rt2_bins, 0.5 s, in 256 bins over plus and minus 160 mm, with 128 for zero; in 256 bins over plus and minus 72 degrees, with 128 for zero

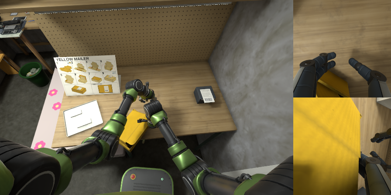R 467 7 106, 47 11 -87, 85 20 49, 14, tips 0 -15 145, 12 17 147, -12 15 146. L 600 34 106, 21 -1 -98, -3 -100 0, 30, tips 0 24 145, 12 -23 147, -12 -23 147. Base. Camera 102 6 974, 51 4 -86, 7 -100 0

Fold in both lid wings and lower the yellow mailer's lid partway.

0 136 97 131 128 128 128 225 128 127 129 128 128 128 128 128 128 142 196 194 128 137 136 193 128 128 128 128 128 128 128 128 128 128 128 128
